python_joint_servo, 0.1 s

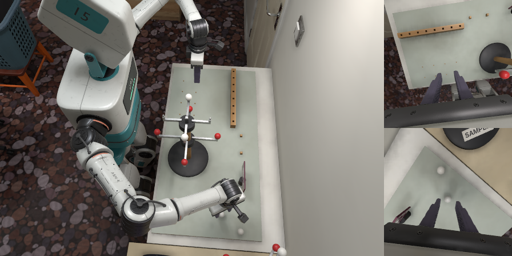R joints 107 51 -126 85 -76 69 -91, 510 -353 73, 0 0 -100, -87 -49 0, 44. L joints 116 46 -96 116 -69 93 -111, 380 174 248, 0 0 -100, -1 -100 0, 36. Torso joints 380. Base. Camera 414 -648 1235, -4 50 -87, 100 6 0
right.servo_j([1.873, 0.882, -2.201, 1.484, -1.328, 1.204, -1.587])
right.gripper.move(0.044)
left.servo_j([2.017, 0.795, -1.679, 2.018, -1.197, 1.628, -1.931])
left.gripper.move(0.036)
torso.move(0.380)
base.move(0.000, 0.000, 0.000)

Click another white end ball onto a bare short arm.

right.servo_j([1.836, 0.882, -2.177, 1.473, -1.346, 1.198, -1.585])
left.servo_j([2.018, 0.793, -1.679, 2.015, -1.196, 1.629, -1.931])
